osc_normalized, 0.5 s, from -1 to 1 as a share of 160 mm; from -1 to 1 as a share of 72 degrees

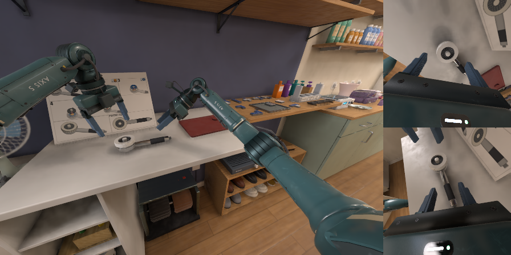R 601 -74 88, 12 75 -65, 99 -15 0, 53. L 590 85 115, 13 -15 -98, 66 -73 20, 92. Base. Head -20 26. Camera 115 -31 305, 84 -31 -45, -34 -94 0

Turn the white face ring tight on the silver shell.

[0.006, -0.032, -0.135, -0.002, 0.002, 0.121, 0.05, 0.042, -0.093, -0.121, 0.095, 0.104, 0.219, -0.67, 0.000, 0.000, 0.000, 0.000, 0.000]
